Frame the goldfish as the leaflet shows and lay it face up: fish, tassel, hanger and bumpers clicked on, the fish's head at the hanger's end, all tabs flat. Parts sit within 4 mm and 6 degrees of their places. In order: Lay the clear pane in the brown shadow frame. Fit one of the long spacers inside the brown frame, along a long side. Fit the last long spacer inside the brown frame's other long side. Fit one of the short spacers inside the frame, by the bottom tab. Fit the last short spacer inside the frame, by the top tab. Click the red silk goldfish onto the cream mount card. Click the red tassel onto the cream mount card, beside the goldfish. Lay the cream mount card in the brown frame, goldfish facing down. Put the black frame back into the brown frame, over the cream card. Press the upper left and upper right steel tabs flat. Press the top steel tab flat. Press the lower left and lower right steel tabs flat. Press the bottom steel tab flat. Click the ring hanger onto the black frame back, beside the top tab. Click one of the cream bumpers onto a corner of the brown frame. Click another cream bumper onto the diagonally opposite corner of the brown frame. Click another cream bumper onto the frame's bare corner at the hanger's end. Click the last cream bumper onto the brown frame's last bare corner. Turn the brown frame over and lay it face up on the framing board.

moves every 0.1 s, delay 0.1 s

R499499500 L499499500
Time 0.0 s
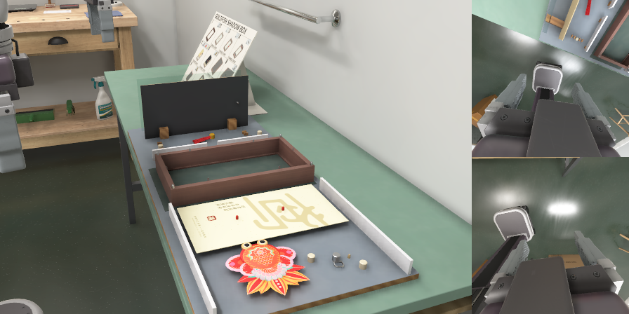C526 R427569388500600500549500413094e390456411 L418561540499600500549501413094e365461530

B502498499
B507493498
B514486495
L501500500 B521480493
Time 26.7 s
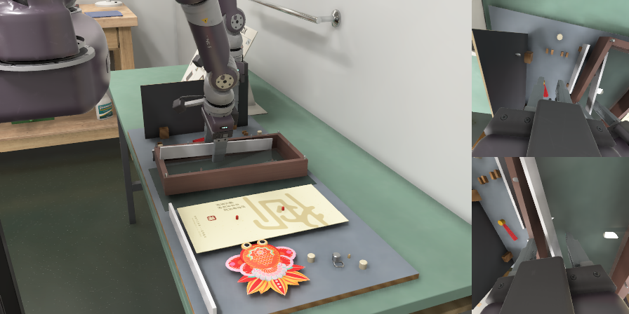C526 R488624510489593534531536412060e475513457 L497610546500600500533500406026e472491529

R494508510
R494507508498500500500
R496505504
R500500499499500500503
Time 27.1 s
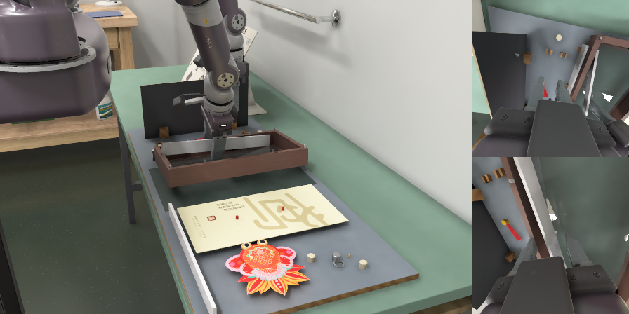C526 R487623512488593534531536412059e474513458 L497610546500600500533500406026e472491529

R500501498499500500503
R499501499499500499497
R499500497
R499500497500500500500
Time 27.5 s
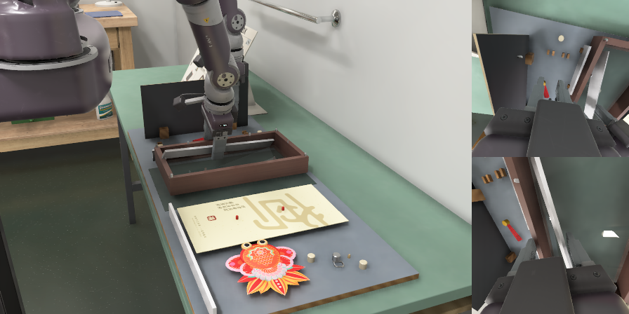C526 R488623513488593534531536412058e474513458 L497610547500600500533500406026e471491529

R499501497
hold
R498499497499499501500
R497495496500494505500
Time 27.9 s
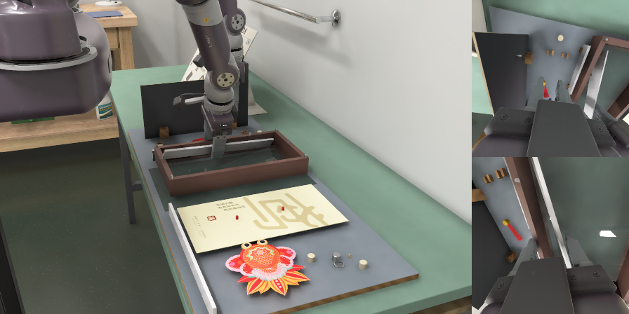C526 R488623512487593534531536412058e475513458 L497610547500600500533500406026e471491529

R496490496502489508503
R496488496503488510500
R495490495502489510491
R499494494499493505500
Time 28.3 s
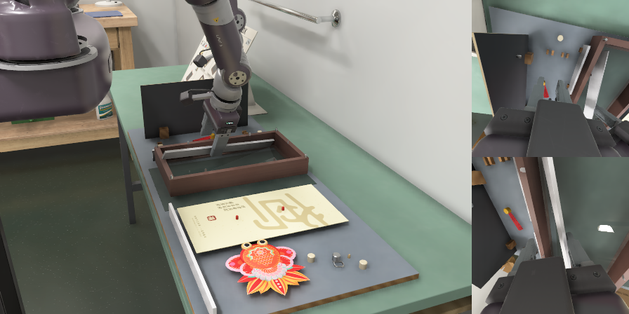C526 R486619511470589533540543419052e479514455 L497610546500600500533500406026e471491529

R502498493496497499486
R503501493494499497500
R502503493494499497486
R502503493494499496500
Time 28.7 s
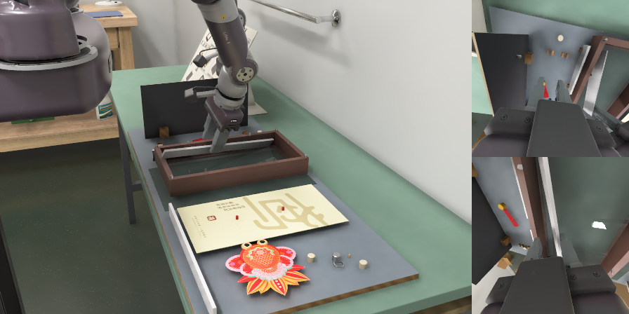C526 R487620508471592525543536417024e479513457 L497610547500600500533500406026e471491529

R502502493494499496488
R502501495496499497500
R501500496
R500499498499500499500
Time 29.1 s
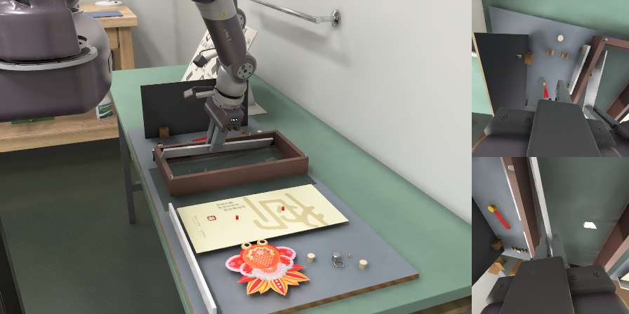C526 R488621507474595519546529416012e479512458 L497610547500600500533500406026e471491529

hold
hold
R500499498500500500488
hold
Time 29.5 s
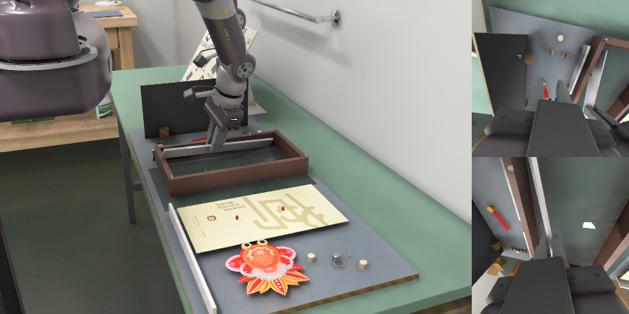C526 R488621506475595519546528416012e479512458 L497610547500600500533500406026e471491529

R499500498
hold
R499499499
R499493499
R500485498499500499500
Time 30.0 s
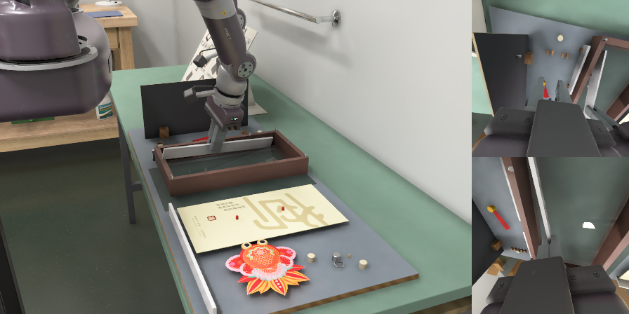C526 R488621506475595518546528416005e479512458 L497610546500600500533500406026e471491529

R502479495496497493500
R504478492492495488500
R504480487489494486500
R506485480490495486500
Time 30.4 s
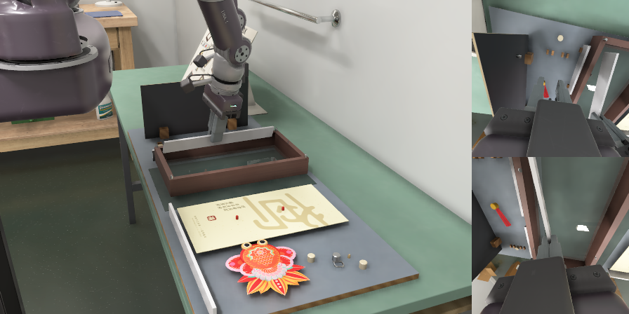C526 R489613504483598512551519416005e476503459 L497610546500600500533500406026e471491529

R507497469493496489500
R507506463495497493500
R504506474497499496500
hold
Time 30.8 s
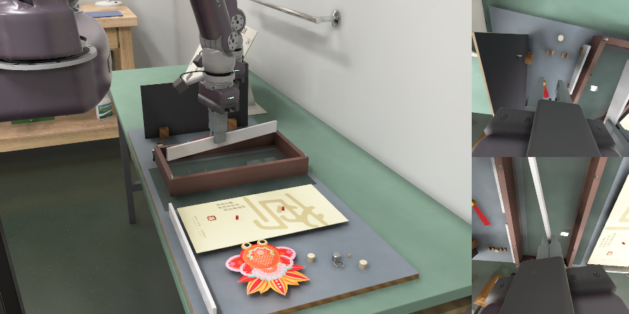C526 R492612493498600501557502418005e474496458 L497610547500600500533500406026e471491529

hold
hold
hold
hold
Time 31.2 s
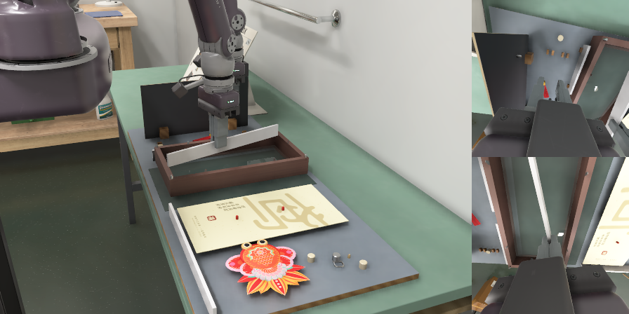C526 R492612491500600499557500418005e473496458 L497610547500600500533500406026e471491529

hold
hold
R500499498
R501499498
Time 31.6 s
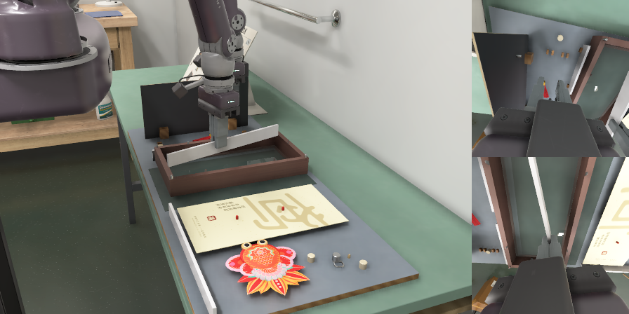C526 R493612491500600500557500418005e473496458 L497610546500600500533500406026e471491529

hold
hold
R500500499
R505505502500499500500
R511511504501499500500
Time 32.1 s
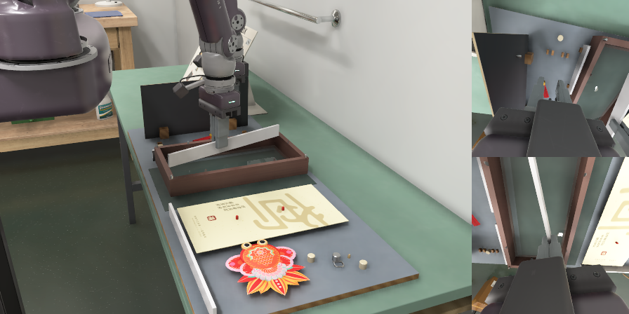C526 R493613491500600499558500418005e474498458 L497610546500600500533500406026e471491529

R508518503
R503522500501501499500
R502517493500507499500
R503509487500514500500
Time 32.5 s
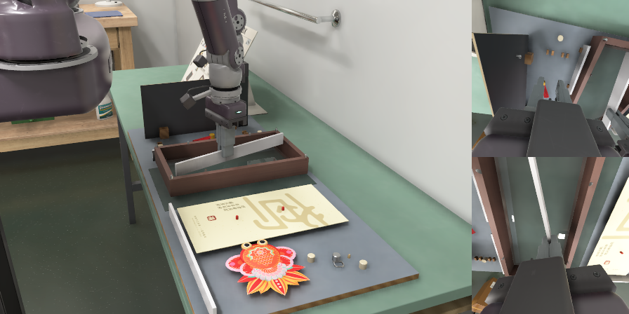C526 R496620492500600500558500418005e476504459 L497610547500600500533500406026e471491529

R504506483501518500500
R504507484500518500500
R503507491500511500500
R500508496500504500514
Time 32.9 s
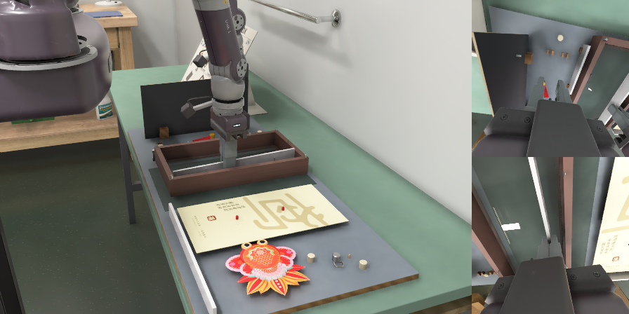C526 R498624486500600500537500407005e479506457 L497610546500600500533500406026e471491529

R499505499500500499508
hold
hold
R499497498
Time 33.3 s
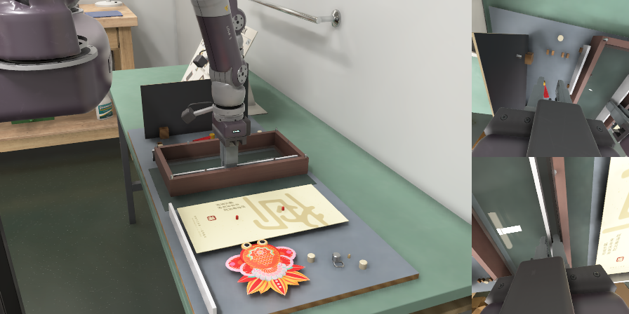C526 R498626486500600500534500406013e479508457 L497610547500600500533500406026e471491529

R500483499
R500471499499500500500
R504476497491500498500
R510488494482500494540
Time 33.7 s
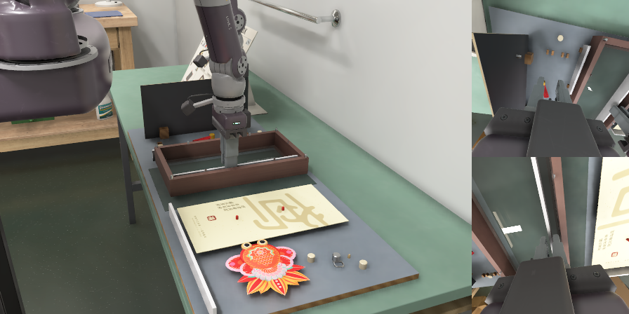C526 R498620486501600500534499406013e478502456 L497610547500600500533500406026e471491529

R514496493478500492540
R514499494479500492540
R509503495487500494511
R503508497495500497500
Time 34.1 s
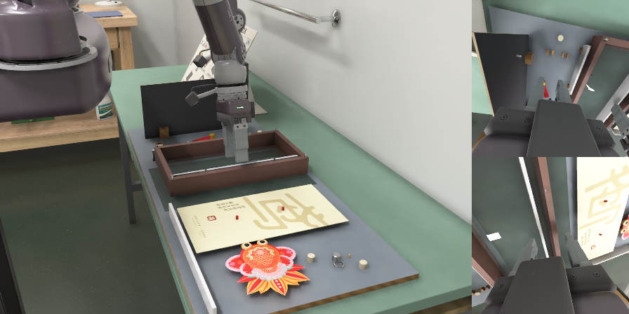C526 R503617484509596472533471410058e476508462 L497610547500600500533500406026e471491529

R500517497
R500523496
R502517493
R503506491
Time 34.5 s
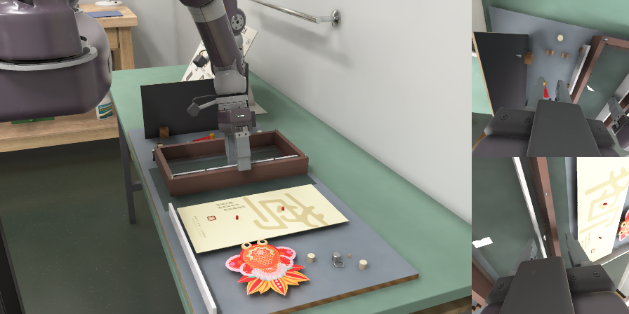C526 R504624482511594467532466412060e476517463 L497610546500600500533500406026e471491529

R503500490
R502498489
R503498489
R503499488
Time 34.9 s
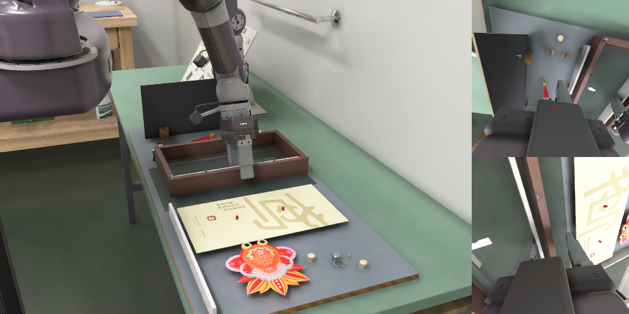C526 R506626479512594468532466412060e477516461 L497610547500600500533500406026e471491529

R504499486
R504499485
R504499484
R505499484
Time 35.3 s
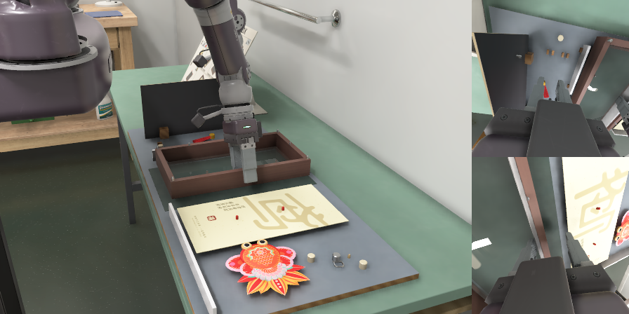C526 R508626473512594468532466411060e480514458 L497610547500600500533500406026e471491529

R505499483
R504499485
R501497494
R498492503
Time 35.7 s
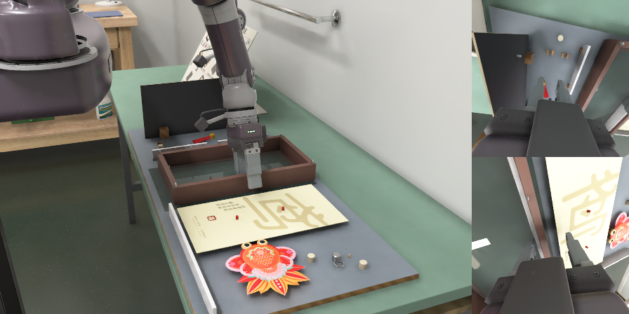C526 R510626467511594468532466411060e482512456 L497610547500600500533500406026e471491529

R497477507
R497466505
R498474502
hold
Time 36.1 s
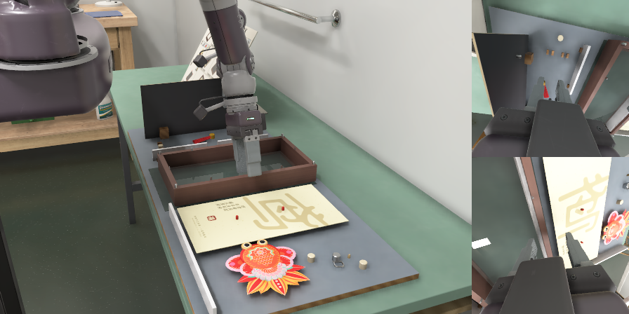C526 R509616470512594468532466411060e480503457 L497610547500600500533500406026e471491529

hold
hold
R486498487505516497460
R473496476510531493460
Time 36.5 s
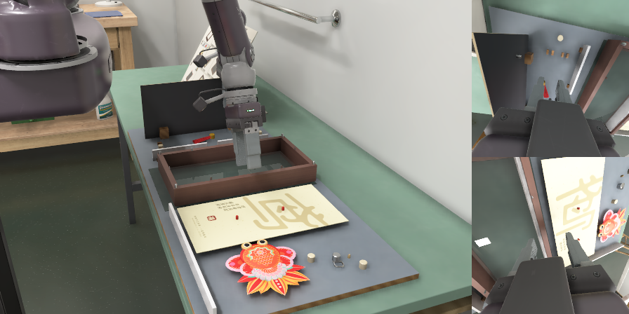C526 R509615470512594468532466412060e480503457 L497610547500600500533500406026e471491529

R468495471512537492467
R468495470512538494500
R469496470511539495500
R469496470510540496500
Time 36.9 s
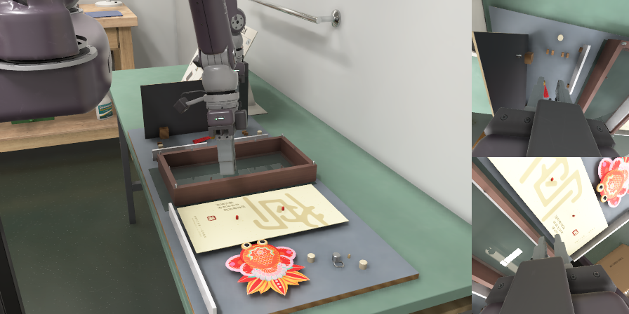C526 R497614459508597479481480404018e476493450 L497610546500600500533500406026e471491529

R468497471510539498500
R468497471510539499500
R468499470509540500500
R469502471508538501500
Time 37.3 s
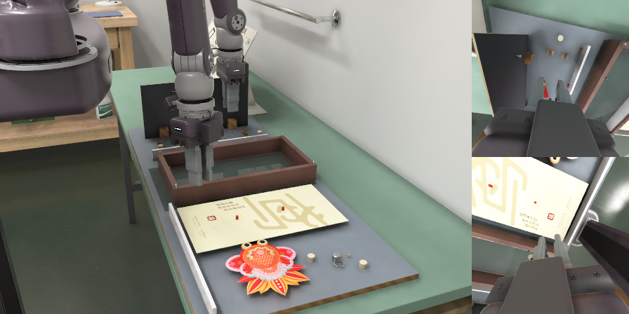C526 R484612447504599491430496429018e471488439 L497610547500600500533500406026e471491529

R476507477506528501500
R483511484504518501500
R491508491502508501500
hold
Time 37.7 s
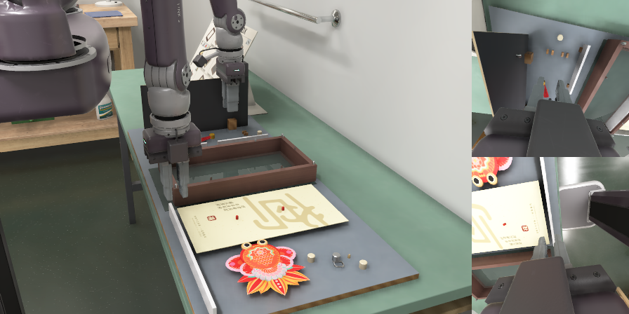C526 R473615438501600499406500465018e466489430 L497610546500600500533500406026e471491529

R499500499500500500500
hold
R499499499
hold
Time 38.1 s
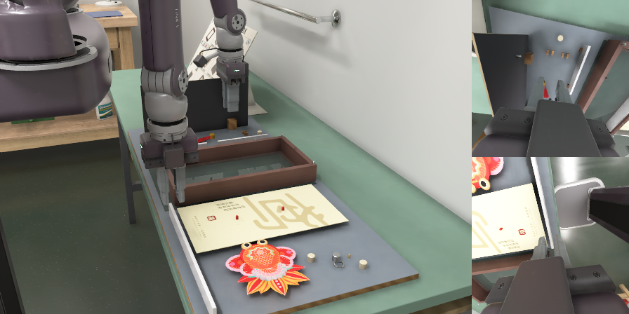C526 R473616437500600500406500467018e466490430 L497610546500600500533500406026e471491529

hold
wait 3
R499500500
hold
hold
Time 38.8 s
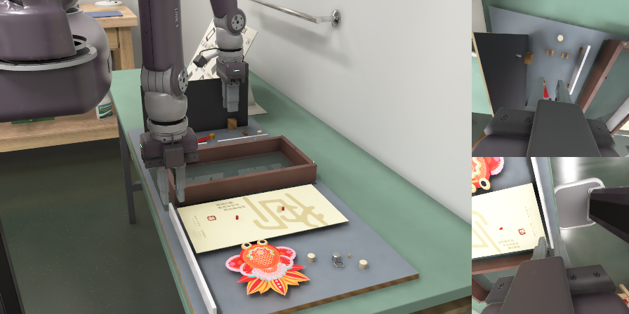C526 R473616437500600500406500467018e466490430 L497610546500600500533500406026e471491529

hold
R503502489
R507504480
R509506475
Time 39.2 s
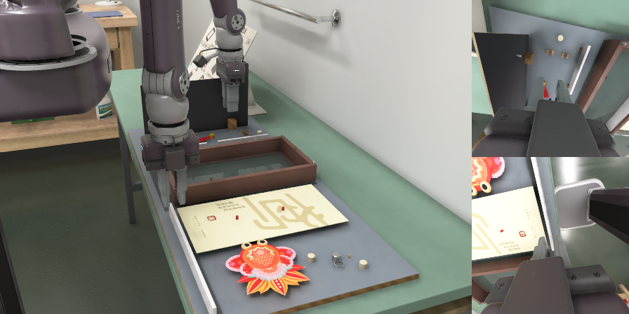C526 R474617434499600500406499467018e469491428 L497610547500600500533500406026e471491529

R511508471e521507487
R511511470e525511487
R507517479e523517495
R503521490e518522503 Le501501500
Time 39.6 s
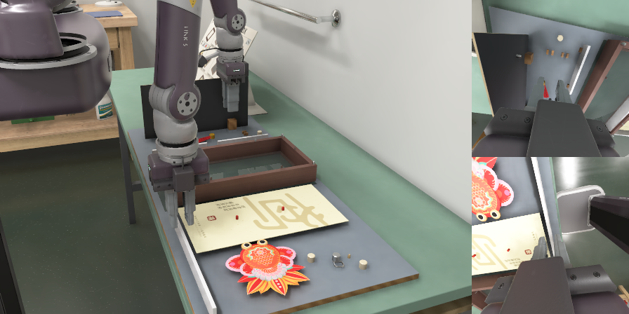C526 R478621423499600500406499467018e476493423 L497610546500600500533500406026e472491529

R501516497e512517506
R500508499
R498503499
hold
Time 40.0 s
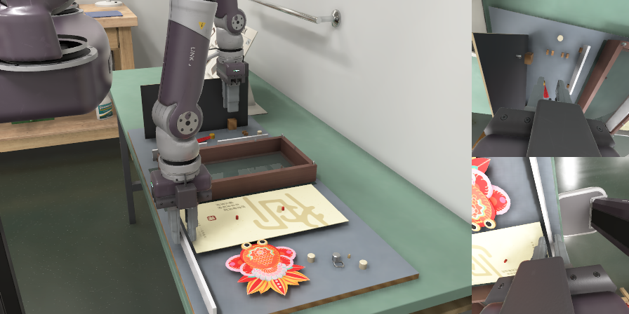C526 R479628422500600500406500467018e482501425 L497610546500600500533500406026e472491529

hold
R500499499500500500482
hold
hold
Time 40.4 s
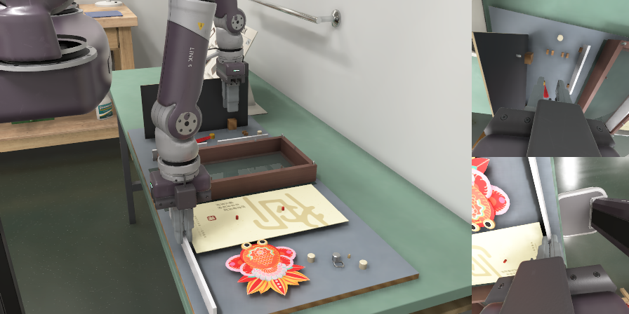C526 R479628422500600500406500467005e482501425 L497610546500600500533500406026e472491529

hold
hold
R499492499e503493502 Le500501500
R499486500e504487503 Le499501500
R500489500e502490501
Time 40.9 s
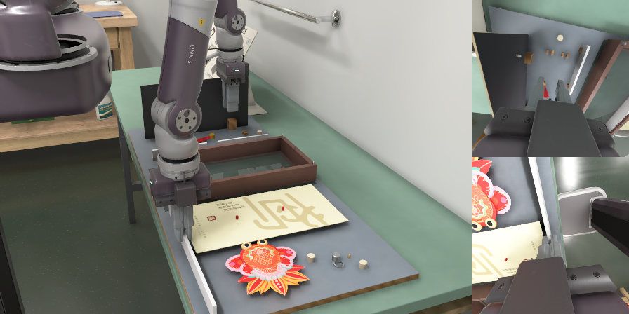C526 R479624422500600500406500467005e483498425 L497610546500600500533500406026e471491529

R499496499e501497500
Re501500500
hold
R500496500
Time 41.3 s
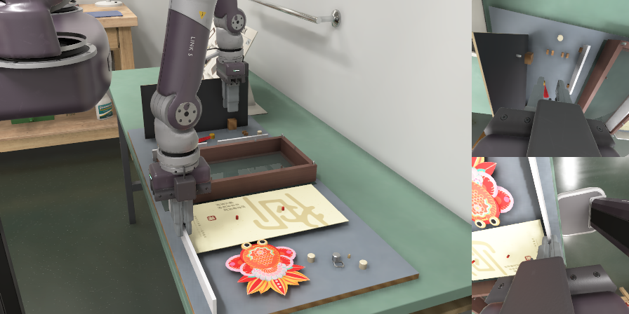C526 R479624422500600500406500467005e483497425 L497610546500600500533500406026e471491529

R501479505500498500500
R502463513500493500500
R504464525500481500500
R506475535500469500500e490476522 Le499501500
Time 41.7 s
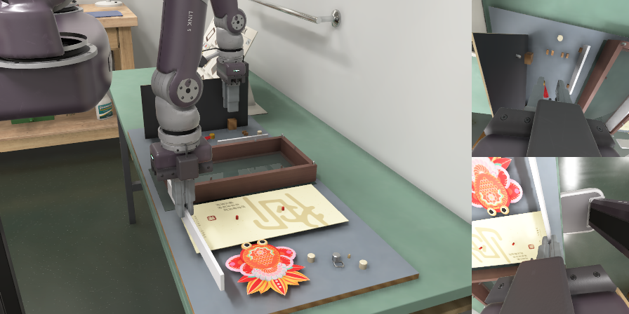C526 R480612428501600500411500454005e478485428 L497610546500600500533500406026e471491529

R508488542500464501500e496490528 Le498501500
R509497546500463501500e494500526
R510501547500463500500e491506521 Le500501499
R509502546501463500500e493508521 Le501500500
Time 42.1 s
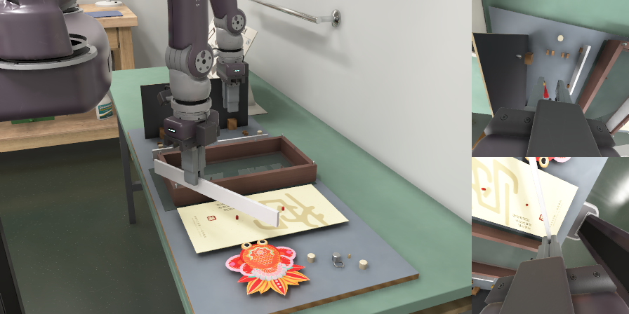C526 R484609447500600499447499415005e475483438 L497611547500600500533500406026e471491528

R507503546501463500500
R507503547501463500500
R508502547501462500500
R508502547501463500500
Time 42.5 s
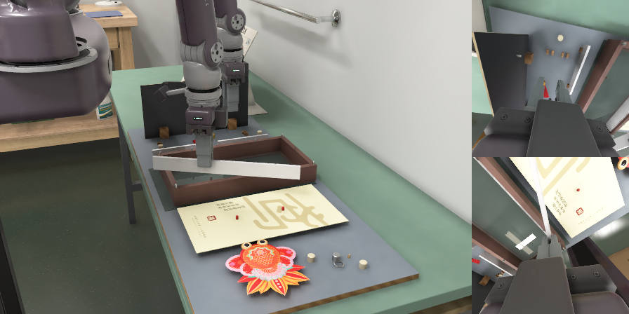C526 R487610465500600499493499400005e473486445 L497610546500600500533500406026e471491529

R508502547501463500500
R508502545501464500500
R507502538501470500500
R505501528501478500500
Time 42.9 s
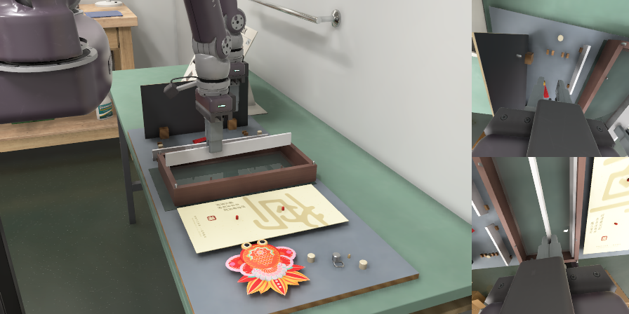C526 R491611485500600499545499411005e473493454 L497610547500600500533500406026e471491529

R502500515501487500500
hold
R500499500
R500499499
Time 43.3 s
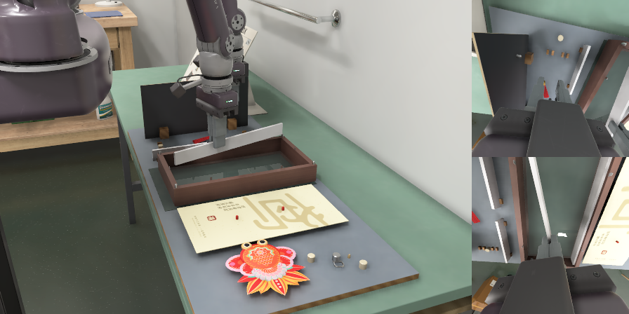C526 R492612490500600500558500419005e472496457 L497610546500600500533500406026e471491529

hold
hold
R500508499
R500516499
R499520499
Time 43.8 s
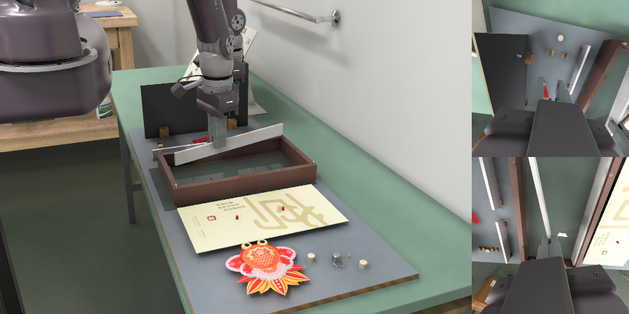C526 R492615490500600499558500419005e473500457 L497610547500600500533500406026e471491529

R499518501501501500500
R495514509501507500500
R492509517500515499500
R490506522500518499500
